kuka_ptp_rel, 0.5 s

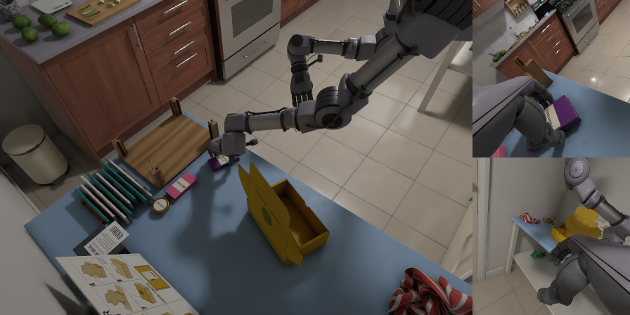R joints -9 -5 100 49 -107 -79, 242 -83 114, -33 25 -91, -3 96 28, 55, tips 15 12 125, 24 82 125, 5 82 126, -14 82 122, -35 82 109. L joints 21 -4 51 34 -49 -66, 533 140 20, 4 -3 -100, -66 75 -5, 51, tips 15 -13 124, 23 -78 125, 5 -79 125, -14 -79 122, -34 -74 109. Torso joints 736. Base. Camera 277 872 963, 18 -61 -78, -98 -21 -6

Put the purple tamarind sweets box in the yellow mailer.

R: GRIP(55.0)
L: PTP_REL {A1 -1.47, A2 -0.20, A3 4.34, A4 -1.57, A5 -2.39, A6 2.10}
L: GRIP(35.6)
